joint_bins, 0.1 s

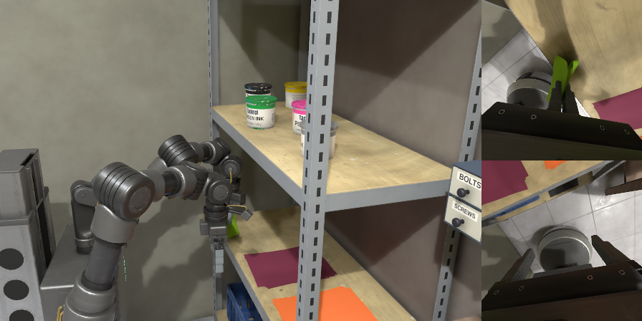R joints 165 3 -132 103 -33 65 -164, 405 -65 731, 0 0 -100, 0 -100 0, 110. L joints 142 -13 128 97 69 51 68, 490 341 636, -9 -7 -99, 78 -63 -3, 4. Torso joints 181. Camera 289 -1191 1407, 15 93 -33, 99 -16 0

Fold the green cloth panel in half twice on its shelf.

128 128 128 128 128 128 128 255 131 128 127 134 127 128 137 13 128
